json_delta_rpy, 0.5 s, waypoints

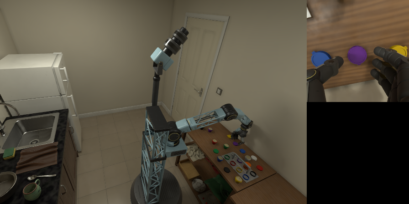R 913 31 53, 0 1 -100, 17 98 1, 67, tips 0 -46 175, 30 44 178, 0 45 178, -30 44 178. Base. Camera -406 -870 1261, 25 81 -53, 96 -25 7

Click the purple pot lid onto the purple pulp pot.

{"arm": {"position": {"x": -0.5, "y": 0.1, "z": -31.1}, "rotation": {"roll": 0.0, "pitch": -0.2, "yaw": 0.0}, "grip": 0.45, "thumb": {"thumb_x": 0.0, "thumb_y": -0.9, "thumb_z": 0.0}, "index": {"index_x": 0.0, "index_y": 0.7, "index_z": 0.0}, "middle": {"middle_x": 0.0, "middle_y": 0.7, "middle_z": 0.0}, "ring": {"ring_x": 0.0, "ring_y": 0.7, "ring_z": 0.0}}}
